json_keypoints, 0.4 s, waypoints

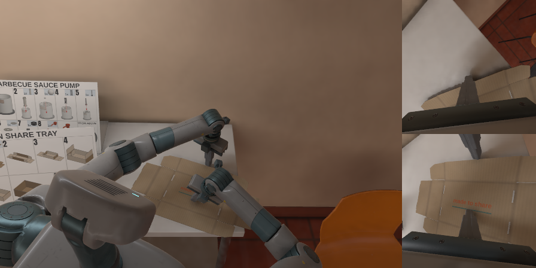R 566 9 17, 20 37 -91, 4 -93 -37, 0. L 740 17 29, 6 1 -100, -21 -98 -2, 0. Camera -116 -219 1165, 64 21 -74, 36 -93 5
{"right": {"points": [542.8, -35.6, 125.6, 566.0, 18.4, 20.5, 566.8, -0.2, 13.0]}, "left": {"points": [733.2, 15.6, 149.3, 738.1, 6.8, 29.3, 742.3, 26.4, 29.7]}}

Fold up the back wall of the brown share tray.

{"right": {"points": [543.6, -36.8, 118.6, 566.6, 16.8, 13.2, 567.3, -1.7, 5.9]}, "left": {"points": [720.9, 39.9, 173.2, 716.5, 8.9, 56.9, 719.3, 28.4, 53.4]}}
